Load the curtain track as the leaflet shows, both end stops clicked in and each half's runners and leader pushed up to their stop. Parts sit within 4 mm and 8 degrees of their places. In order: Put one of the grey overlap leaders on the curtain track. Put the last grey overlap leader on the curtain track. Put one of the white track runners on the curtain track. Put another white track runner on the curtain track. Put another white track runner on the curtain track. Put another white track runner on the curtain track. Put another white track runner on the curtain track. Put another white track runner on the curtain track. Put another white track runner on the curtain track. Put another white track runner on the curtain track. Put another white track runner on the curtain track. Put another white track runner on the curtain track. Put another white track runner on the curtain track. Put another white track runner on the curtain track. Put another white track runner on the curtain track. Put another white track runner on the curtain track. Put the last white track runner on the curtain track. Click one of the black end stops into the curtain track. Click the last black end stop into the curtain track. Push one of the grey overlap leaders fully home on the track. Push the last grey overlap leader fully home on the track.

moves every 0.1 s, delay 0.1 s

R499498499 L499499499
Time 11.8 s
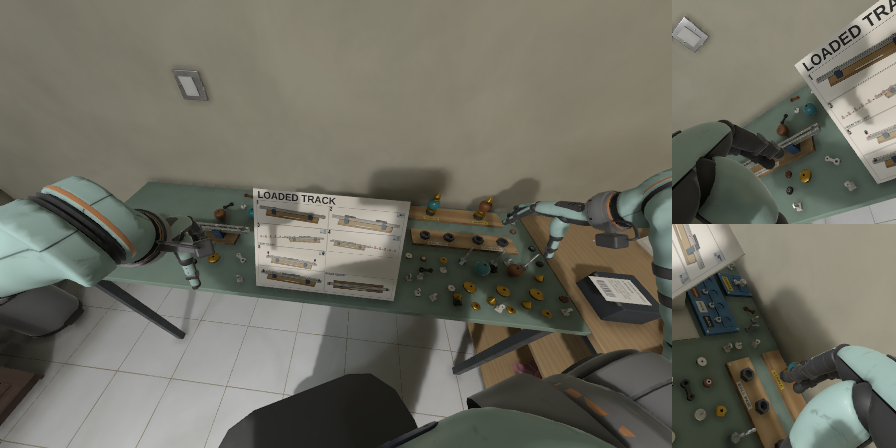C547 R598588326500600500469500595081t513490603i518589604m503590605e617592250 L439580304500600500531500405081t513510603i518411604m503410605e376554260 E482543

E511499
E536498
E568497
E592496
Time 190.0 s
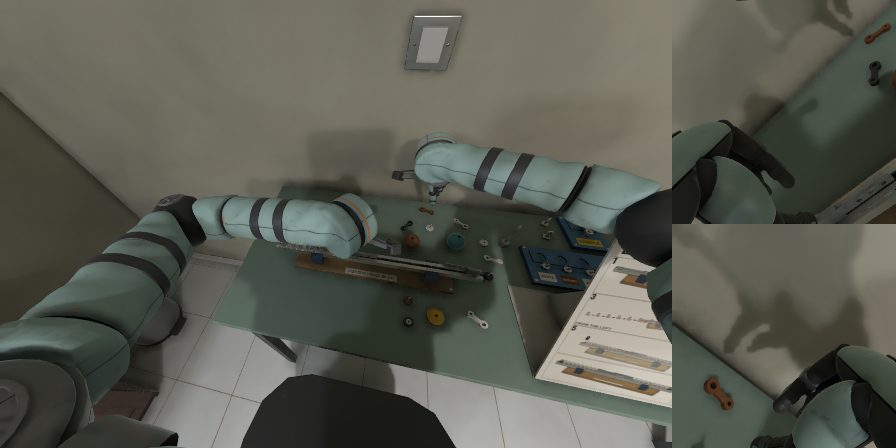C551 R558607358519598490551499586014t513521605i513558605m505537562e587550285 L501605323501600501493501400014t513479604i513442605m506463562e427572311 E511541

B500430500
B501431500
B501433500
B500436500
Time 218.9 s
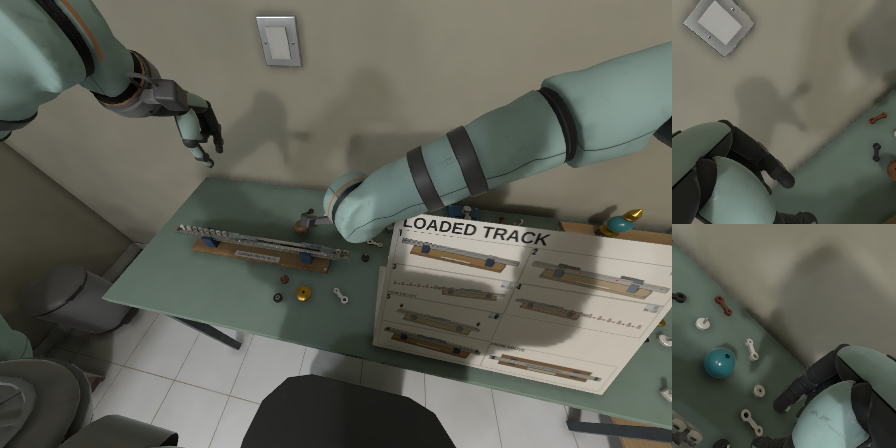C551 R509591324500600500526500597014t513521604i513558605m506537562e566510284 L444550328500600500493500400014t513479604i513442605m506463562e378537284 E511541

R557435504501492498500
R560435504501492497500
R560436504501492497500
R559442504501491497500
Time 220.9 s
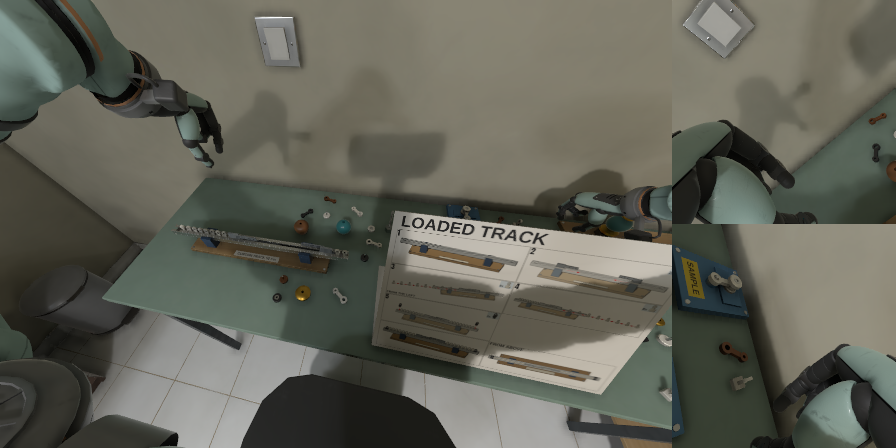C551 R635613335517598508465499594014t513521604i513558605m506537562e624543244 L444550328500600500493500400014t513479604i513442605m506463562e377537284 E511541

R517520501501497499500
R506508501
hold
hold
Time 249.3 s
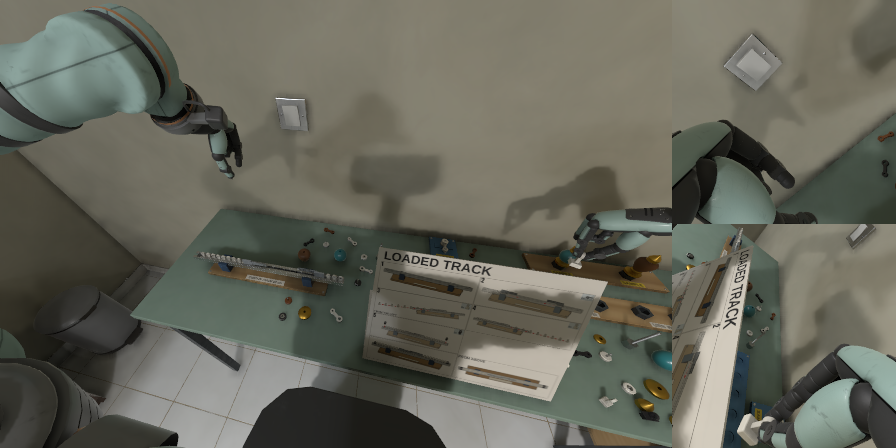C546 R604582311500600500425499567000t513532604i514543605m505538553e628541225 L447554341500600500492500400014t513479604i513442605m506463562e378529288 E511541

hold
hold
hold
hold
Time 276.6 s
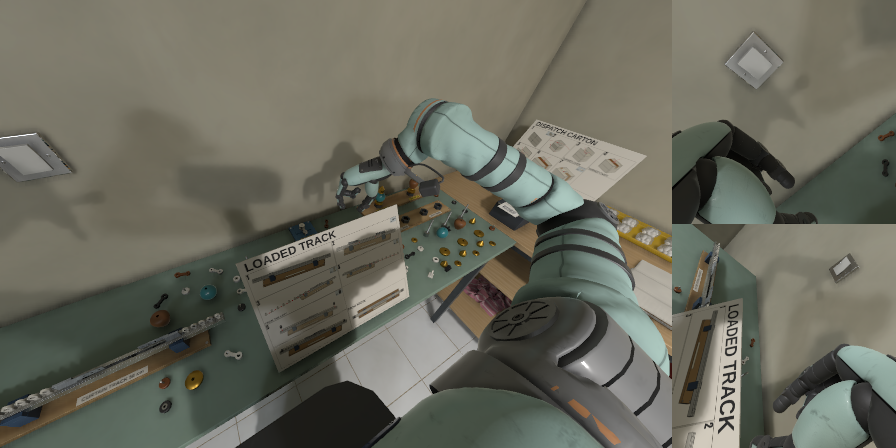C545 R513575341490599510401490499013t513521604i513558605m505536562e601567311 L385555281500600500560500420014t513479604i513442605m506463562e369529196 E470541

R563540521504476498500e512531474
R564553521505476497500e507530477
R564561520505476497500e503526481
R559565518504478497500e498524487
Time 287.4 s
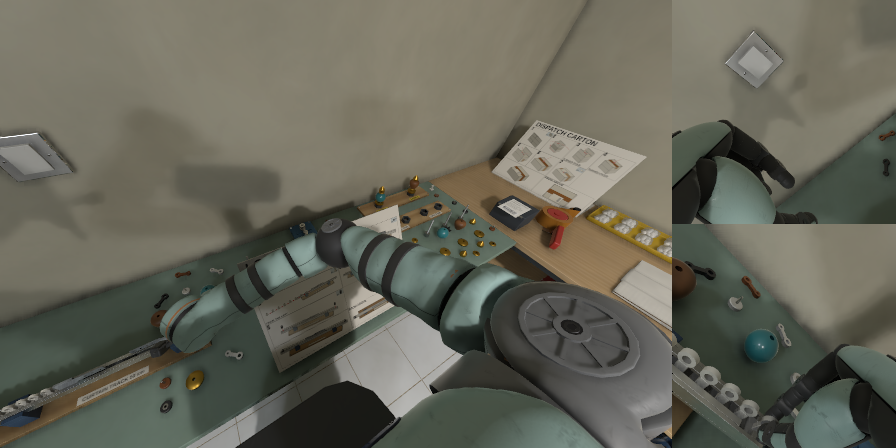C545 R426644311501600503461497592000t513531604i515545605m505538552e501579318 L385555281500600500560500420014t513479604i513442605m506463562e370529196 E470541

Rt500493500i499508500m500499502
Rt500491500i499511500m500499506
Rm500499505
Ri499506500
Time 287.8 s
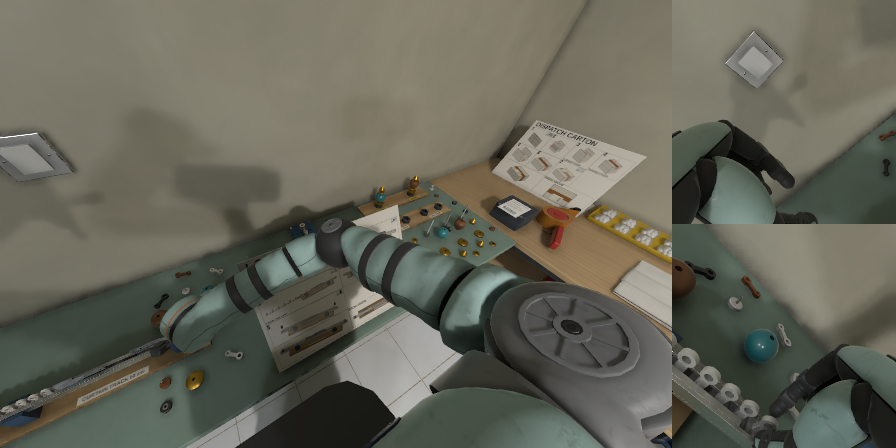C545 R426644311501600503461497592010t513523605i514555605m505536557e501579318 L385555281500600500560500420014t513479604i513442605m506463562e370529196 E470541

Ri499502500m500500505
hold
R501496500
R501490500
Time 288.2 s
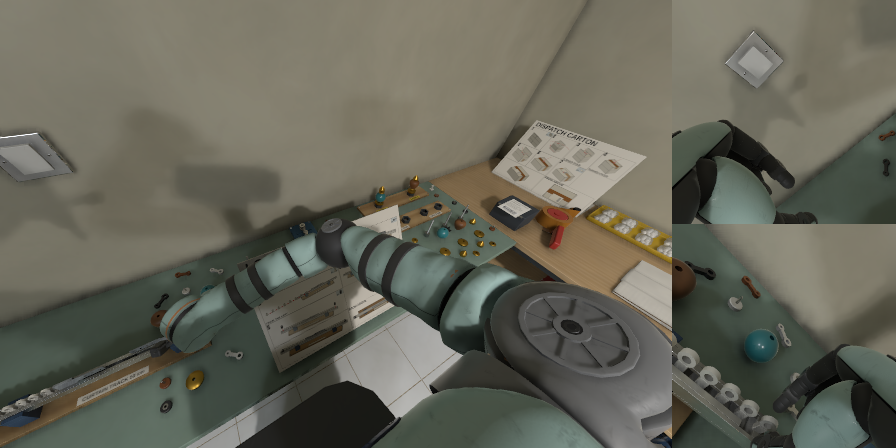C545 R426643311501600503461497592013t513521604i513557605m506536561e501579318 L385555281500600500560500420014t513479604i513442605m506463562e370529196 E470541

R502482499
R502469499e499482507
R501456499e498474509
R501445500e498469510
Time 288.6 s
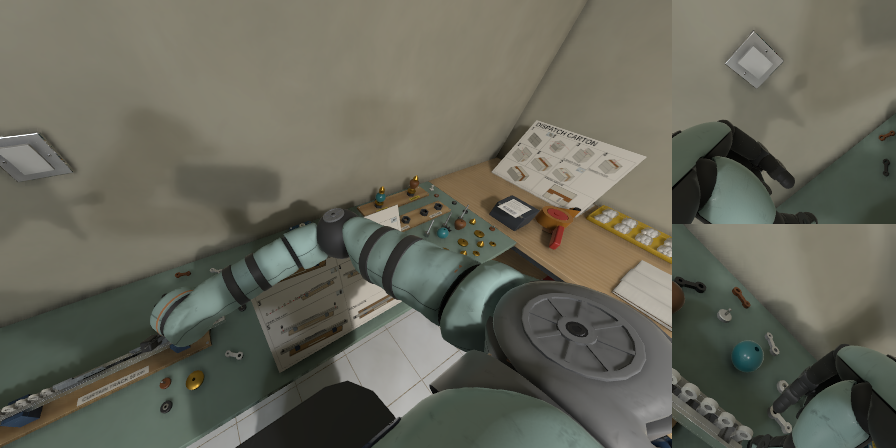C545 R426631311501600504462497592013t513521604i513557605m506536562e501572321 L385555281500600500560500420014t513479604i513442605m506463562e370529196 E470541

R501440500
R501437500
R501437500
R502438499
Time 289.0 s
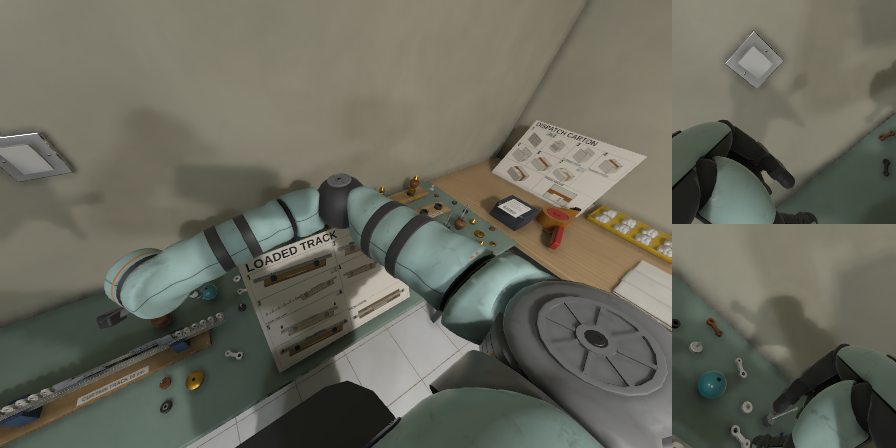C545 R426604311501600503461497592013t513521605i513557605m506536562e501555324 L385555281500600500560500420014t513479604i513442605m506463562e370529196 E470541

R502440499
R501446499
R501455500
R501468500
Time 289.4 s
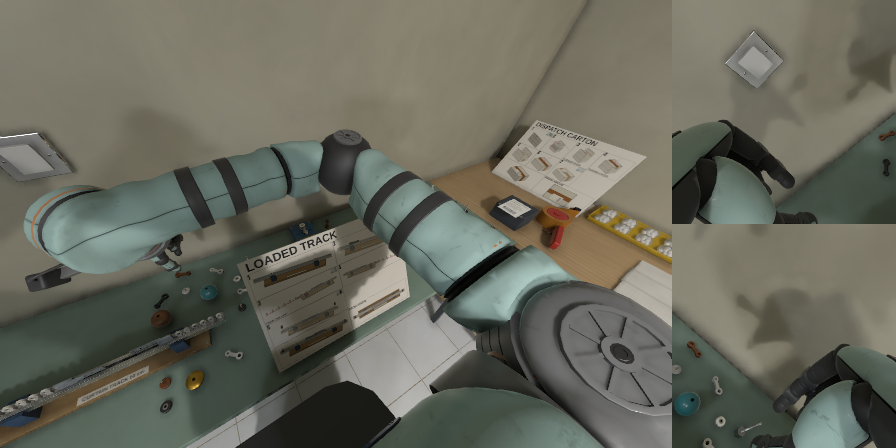C545 R426581311501600503461497592013t513521605i513557605m506536562e501539324 L385555281500600500560500420014t513479604i513442605m506463562e370529196 E470541

R504480501
R509491503e506499504
R518497508
R532499515
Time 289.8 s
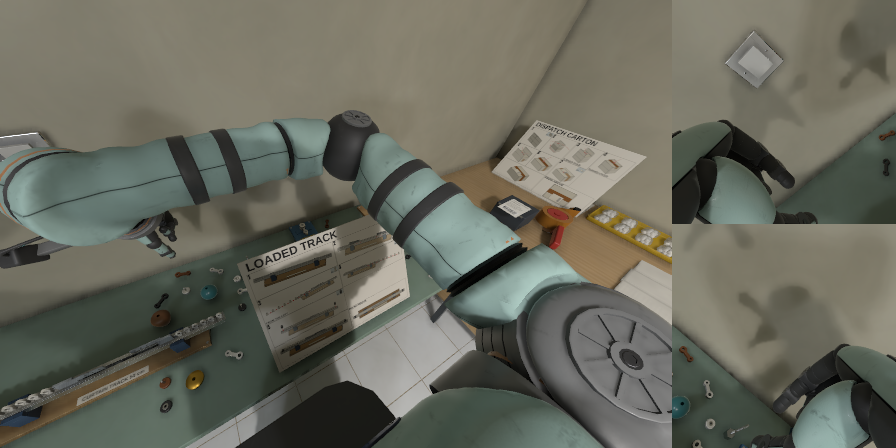C545 R430576313501600503461497592013t513521605i513557605m506536562e505536326 L385555281500600500560500420014t513479604i513442605m506463562e370529196 E470541

R545499521
R555499525e553505523
R561499528499500500500e562510521
R562499529e567511516
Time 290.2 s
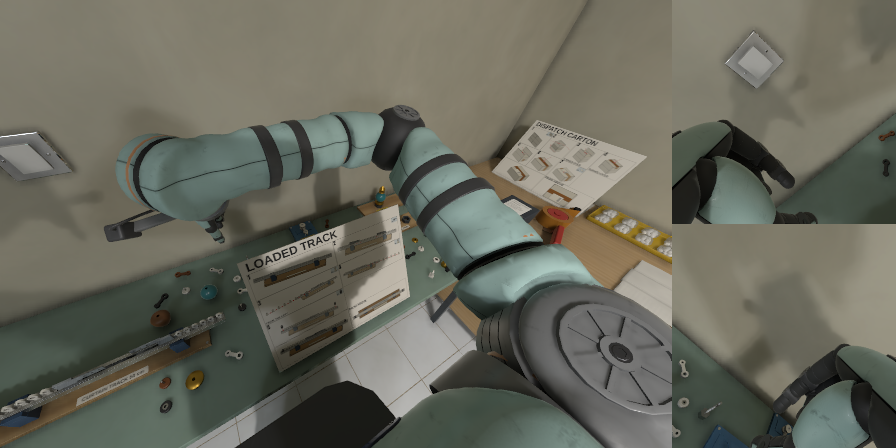C545 R449576322500600503461497592013t513521605i513557605m506536562e520536333 L385555281500600500560500420014t513479604i513442605m506463562e370529196 E470541

R562499529499500499500e569511509
R562499529499500499500e570510501
R561499529e573510494
R562499529499500499500e572508485
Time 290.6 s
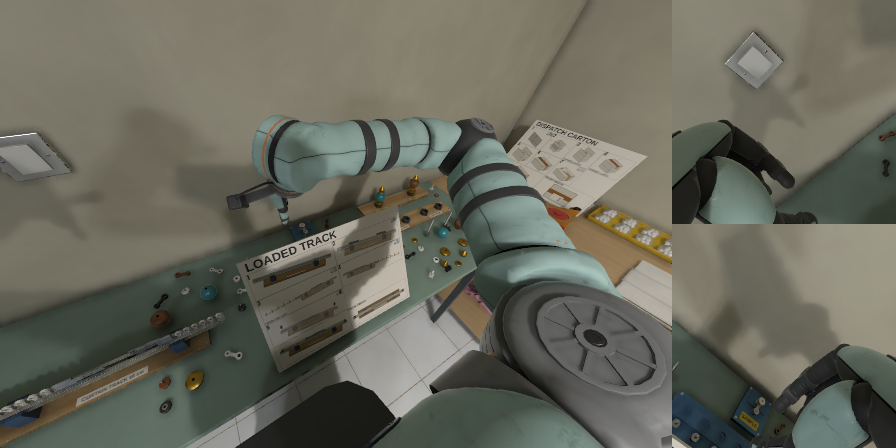C545 R478576337500600502461498592013t513521605i513557605m506536562e559542336 L385555281500600500560500420014t513479604i513442605m506463562e370529195 E470541

R560500528e568507479
R554500525e559502475
R544499521
R530497515
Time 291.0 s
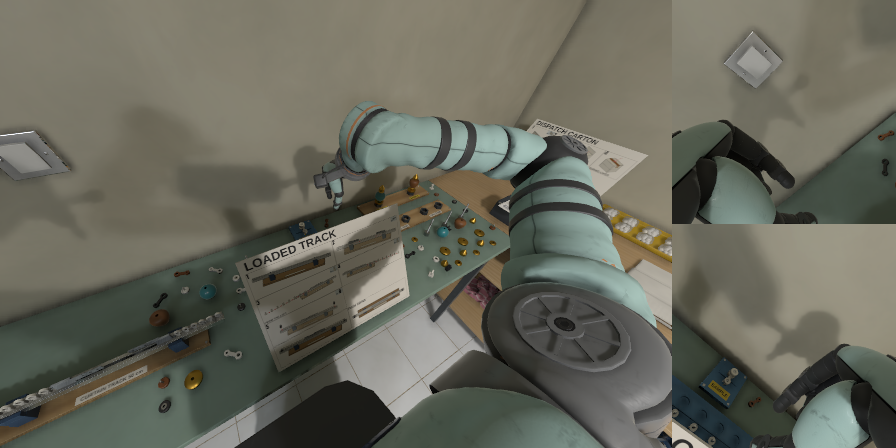C545 R501576348500600501461499592013t513521605i513557605m506536562e585542326 L385554281500600500560500420014t513479604i513442605m506463562e369529196 E470541

R517500508
R507502502
R502503500
R500501499
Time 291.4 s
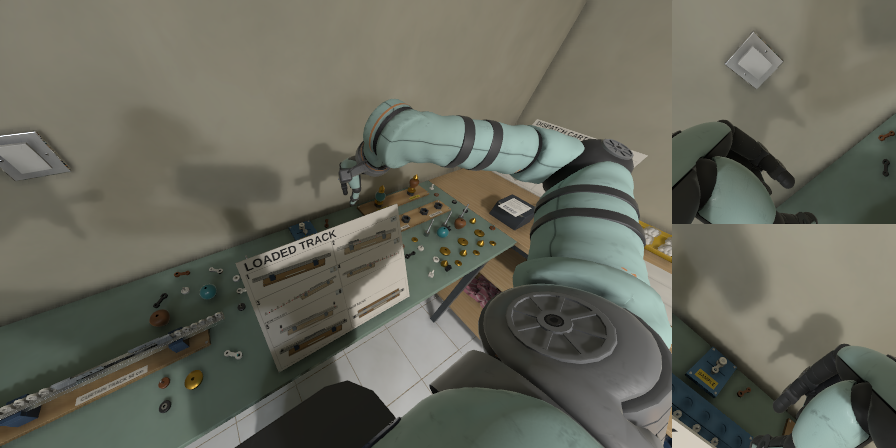C545 R506577350500600501461499592013t513521605i513557605m506536562e589541322 L385554281500600500560500420014t513479604i513442605m506463562e370529196 E470541

hold
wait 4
R500499499
hold
hold
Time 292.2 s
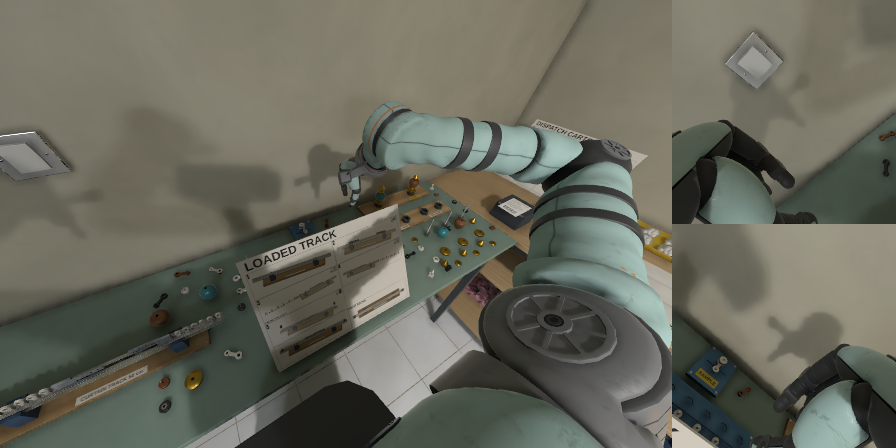C545 R506577350501600501461499592013t513521605i513558605m506536562e589541323 L385554281500600500560500420014t513479604i513442605m506463562e370529196 E470541

hold
Re499507503
R500498498e498518504
Re495526506
R501499499e493531506
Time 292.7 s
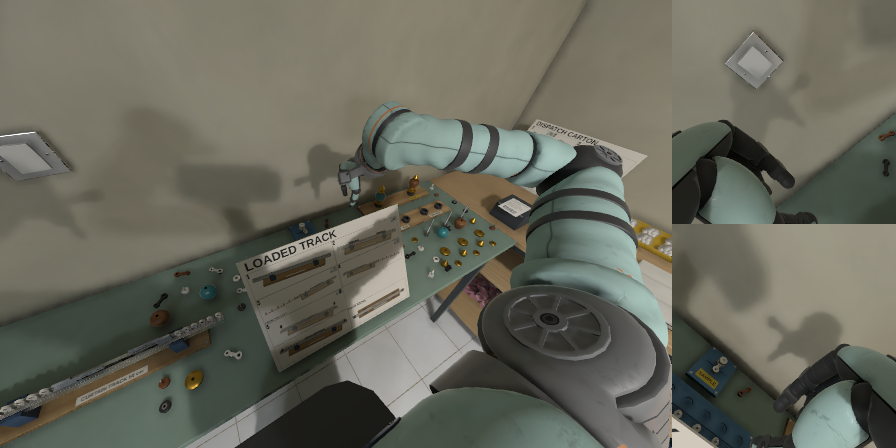C545 R505578350500600501461499592013t513521605i513558605m506536562e588549324 L385555281500600500560500420014t513479604i513442605m506463562e369529196 E470541

Re491533506
hold
R500499499500500500500
hold
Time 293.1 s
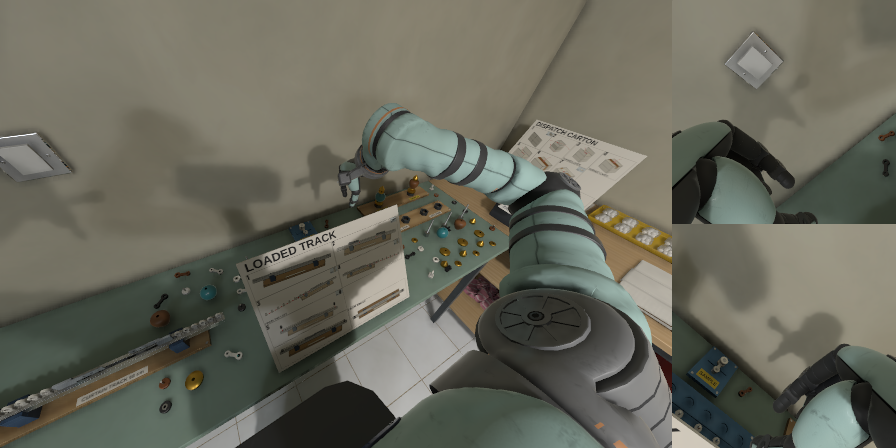C545 R505578350500600501461499592013t513521605i513558605m506536562e586556325 L385555281500600500560500420014t513479604i513442605m506463562e369529196 E470541

hold
hold
R506502500
R513507500500498500500
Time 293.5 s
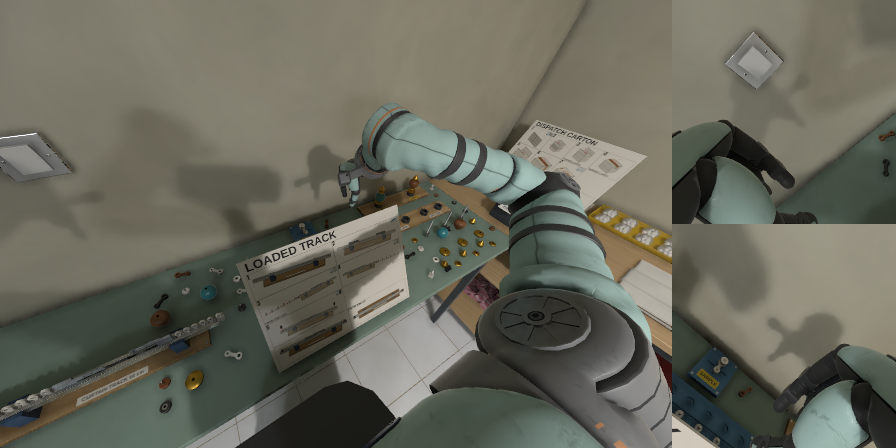C545 R505577350500600501461499592013t513521605i513557605m506536562e586556326 L385555281500600500560500420014t513479604i513442605m506463562e369529196 E470541

R524515499501496499500e524511481
R534521500502494499500e532514471
R542527500502493498500e540517461
R547531500503492498500e537526454
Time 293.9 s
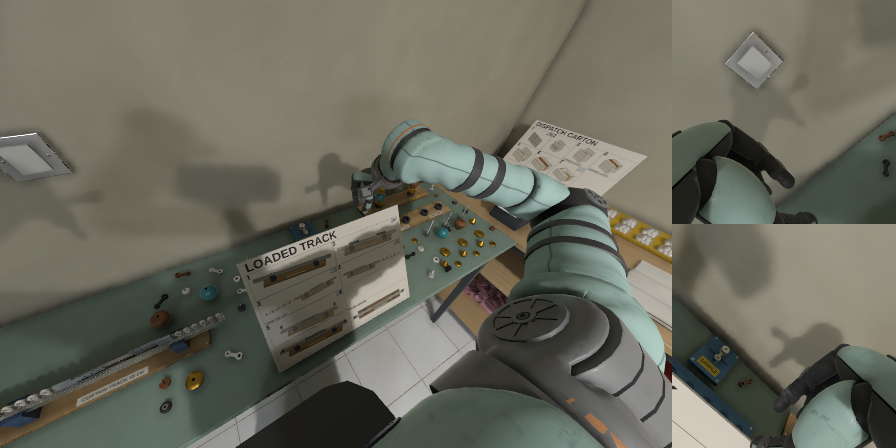C545 R517586351501600503454498589013t513521605i513558605m506536562e601562312 L385555281500600500560500420014t513479604i513442605m506463562e370529196 E470541

R549533500503491497500e531538450
R550533501502492497500e524542448
R550533501502493497500e516540448
R550533500502492496500e510536449
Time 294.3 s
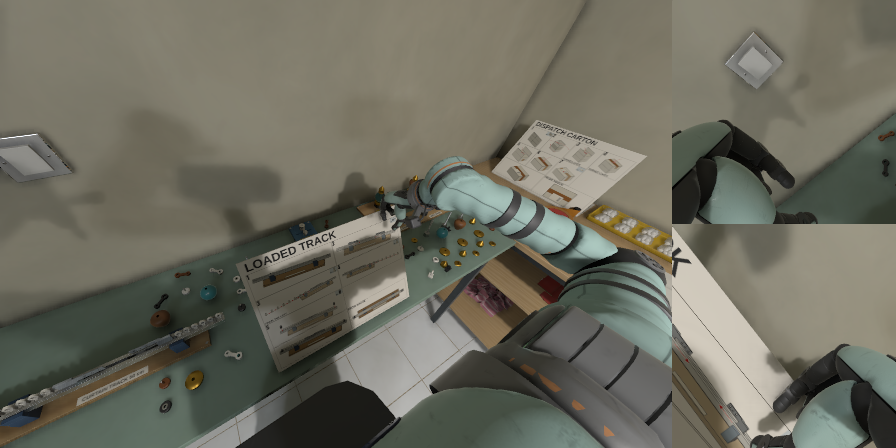C545 R538600352503600507443496582013t513521605i513557605m506536562e611579290 L385555281500600500560500420014t513479604i513442605m506463562e369529196 E470541

R549533500502492496500
R548534500502492497500
R548534500502492497500
R548534500502492496500e497517470 L500499499
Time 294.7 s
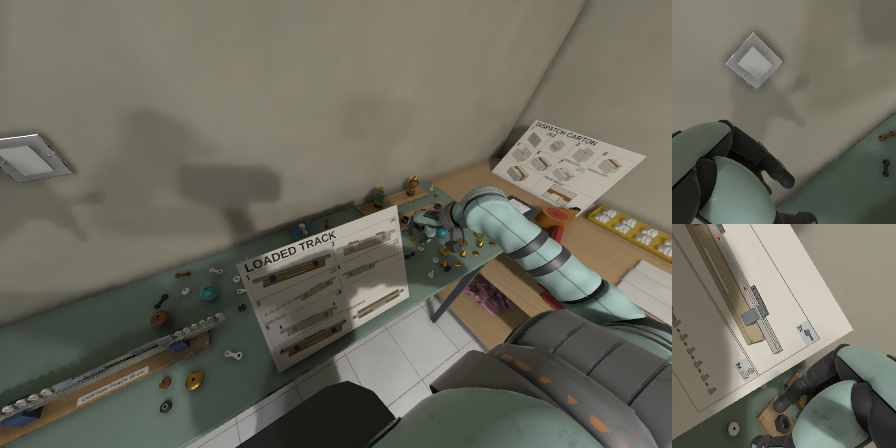C545 R560615352506599511433496574013t513521605i513557605m506536562e613590271 L385555282500600500560500420014t513479604i513442605m506463562e369530196 E470541

R544537500502492496500e493518477
R537540500502491496500
R525544500502492497500
R514544499502494497500
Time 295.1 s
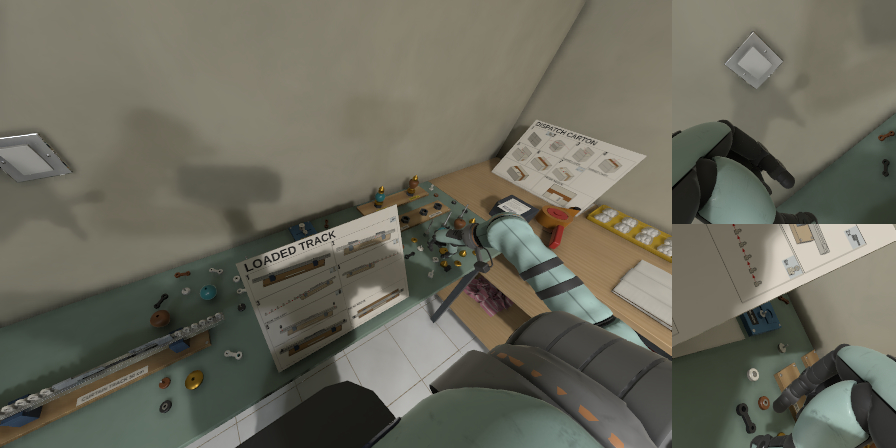C545 R578632353509598515424497565013t513521605i513558605m506536562e609597263 L385555282500600500560500420014t513479604i513442605m506463562e369529196 E470541

R507534499501495497500
R502521499501497498500
R499509499e493508499
hold
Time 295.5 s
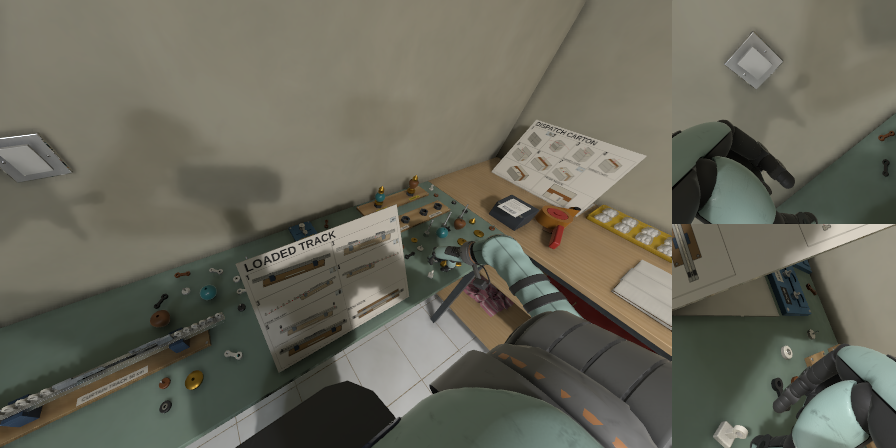C545 R581646353511598517420498560013t513521605i513557605m506536562e606602262 L385555282500600500560500420014t513479604i513442605m506463562e369529196 E470541

hold
hold
R501506500500499500500t500503500i500497500
R502513501500498500500t500506500i500494500
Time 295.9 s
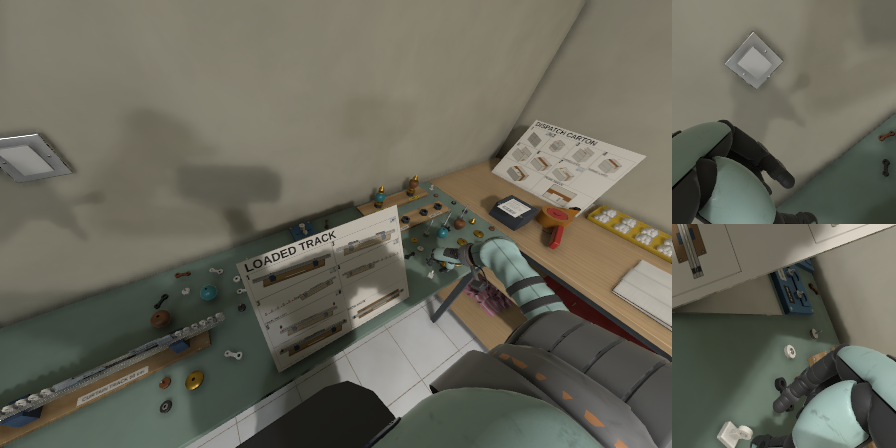C545 R580646353511598517420498560013t513521605i513557605m506536562e605603262 L385555282500600500560500420014t513479604i513442605m506463562e369530196 E470541

R502515502500498500500
R502513502t499505500i500494500
R501509501t500504500i501494500
R501505500t500504500i501494500
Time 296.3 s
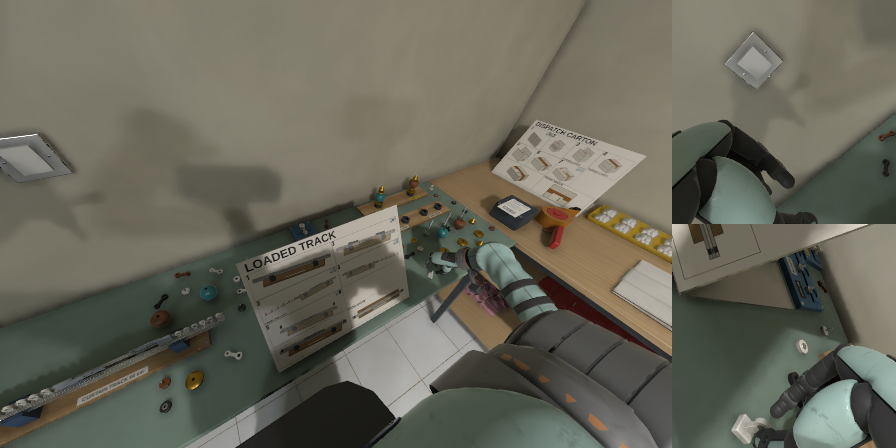C545 R581653354511598518419498558005t513527605i513552606m506536562e603605263 L385555282500600500560500420014t513479604i513442605m506463562e369530196 E470541

Rt500505500i501494500
R500499499t500505500i501494499
Rt500505500
Rt500502499
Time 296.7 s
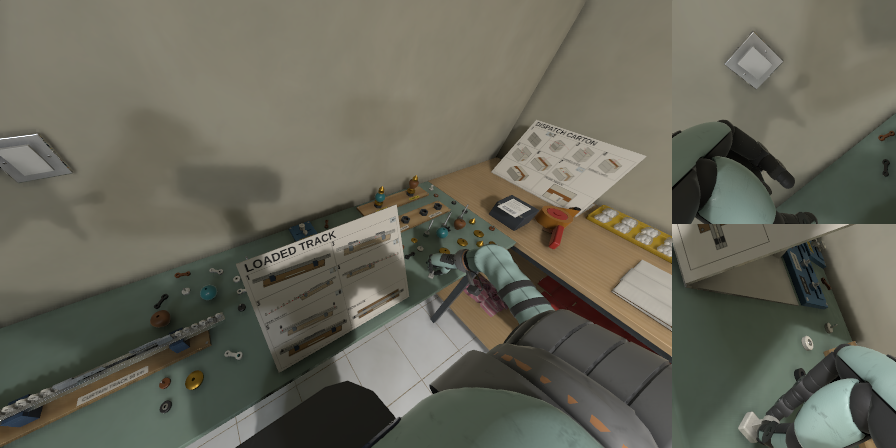C545 R581655354511598518419499558000t513532605i514545606m506536562e602606263 L385555282500600500560500420014t513479604i513442605m506463562e369530196 E470541

Rt501506498i501493498m500500499
Rt501509497i501491497m500500497
R500497500t501508497
R500492500t501509497i502491497m500500497
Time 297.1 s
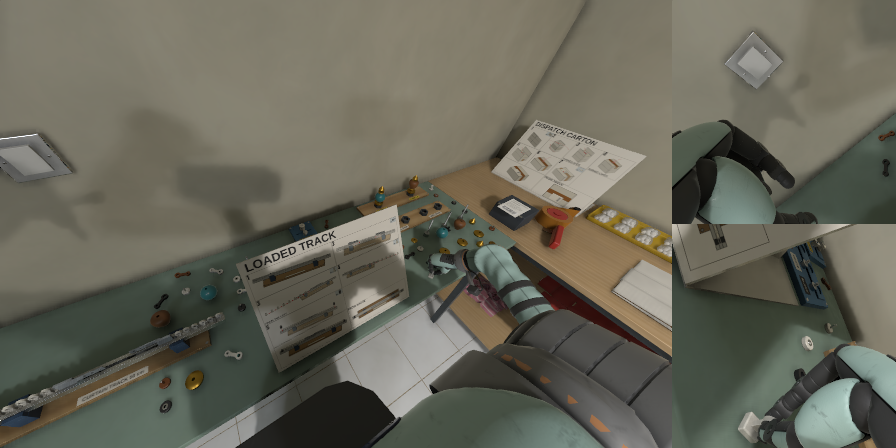C545 R581655354511598518419499558000t513533605i514543606m506536560e602606263 L385555282500600500560500420014t513479604i513442605m506463562e369530196 E470541

R500483499i502491497m500500497
R501469499i501491497
R500456499499499501500e516481503
R494449497498499502500m500500497e518477505
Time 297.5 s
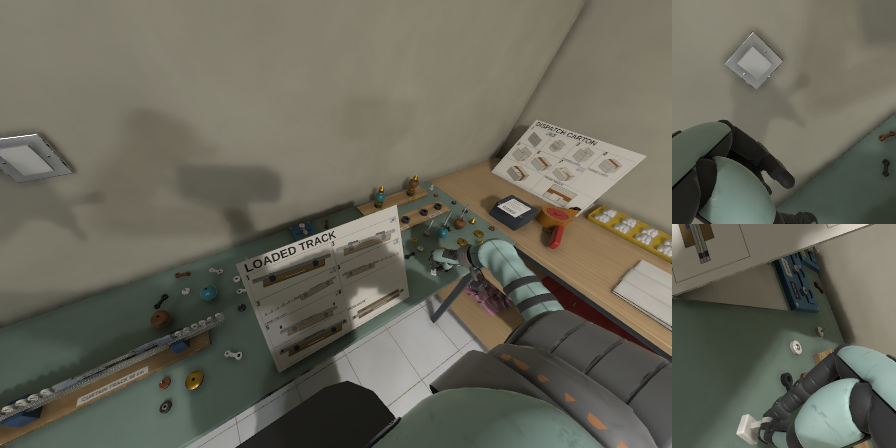C545 R582647355511598518419499558000t512532605i515543605m506536557e605602263 L385555282500600500560500420014t513479604i513442605m506463562e369530196 E470541

R487449495497500502500e518474506
R474458492497500502500
R462468488496500502500
R453477485496500503500m500501499
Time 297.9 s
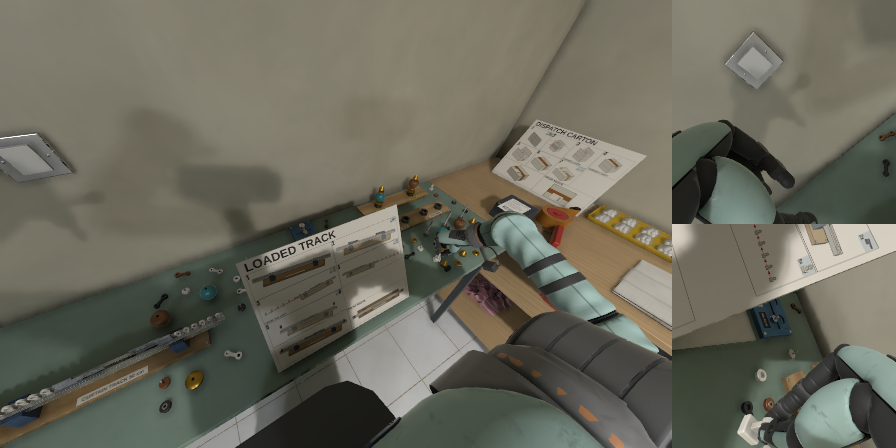C545 R573625352508599513419499558000t512532605i514543605m506537554e613590267 L385555282500600500560500420014t513479604i513442605m506463562e369529196 E470541

R447483484496500503500e500495516
R444485483496500503500e497497521
R444485483496500503500e496495527
R444485482496499504500e493495532
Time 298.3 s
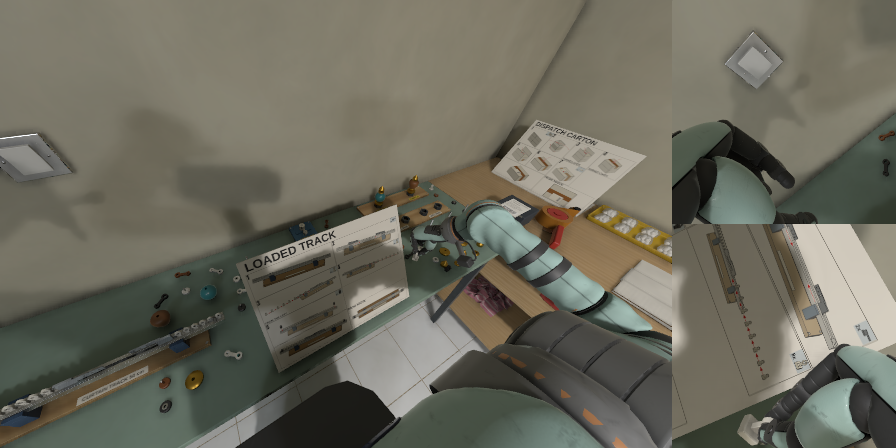C545 R553619346506600508419500558000t512532605i514543605m506537553e613588273 L385555282500600500560500420014t513479604i513442605m506463562e369529196 E470541

R445485482496499504500e489496536
R449486485497500503500e487496537
R457488487497500503500e485497534
R469490490e487499525
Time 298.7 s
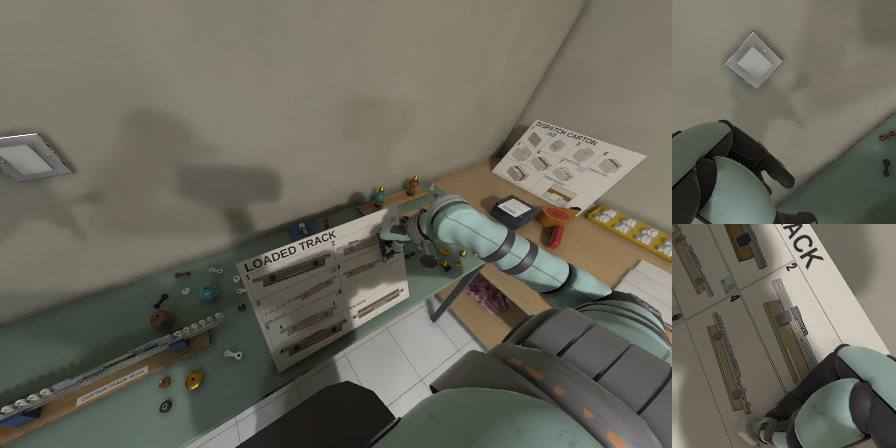C545 R527613338502600502419500558000t512532605i514543605m506538553e608585292 L385555281500600500560500420014t513479604i513442605m506463562e369529196 E470541

R481494494
R492496497
R498498498499500501500
hold
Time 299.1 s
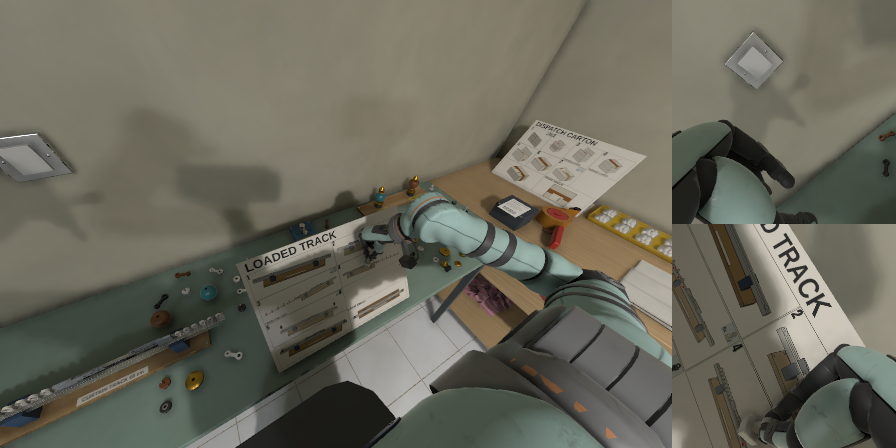C545 R520611336500600501419500558000t512532605i514543605m506538553e605585296 L385555281500600500560500420014t513479604i513442605m506463562e369529196 E470541

hold
hold
hold
R494492498
R486483496501501500500t503509497i501493498m500500499
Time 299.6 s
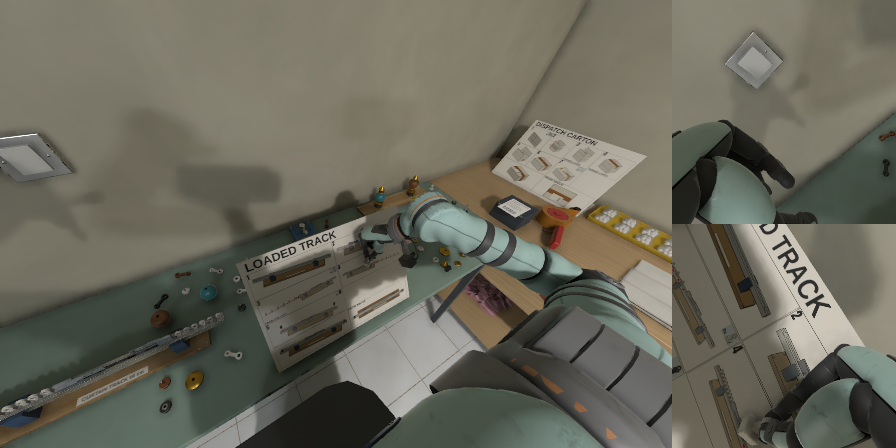C545 R520611336500600500419500558000t512532605i514543605m506538553e605585296 L385555281500600500560500420014t513479604i513442605m506463562e369529196 E470541

R473469493501503500500
R462457490500505500500e470471551
R453447488500506501500e454464559
R447442487500506501500e439458560
